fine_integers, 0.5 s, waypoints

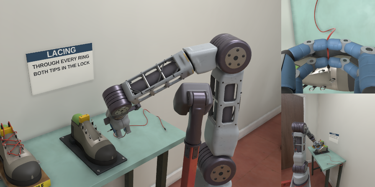R 595 262 119, 57 -29 -77, -82 -10 -56, 0, tips 19 -6 132, 18 5 132, -18 7 131, -18 -7 132. Base. Camera -258 681 697, 78 -47 -41, -51 -86 2
59505,26234,11932,-19692,19592,-9517,0,1853,-645,13199,1842,521,13202,-1842,710,13135,-1842,-749,13151,0,0,0

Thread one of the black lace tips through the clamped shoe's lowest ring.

60487,23690,11941,-19365,20074,-9609,0,1852,179,12581,1842,-784,12375,-1842,-490,12411,-1842,457,12426,0,-1,425
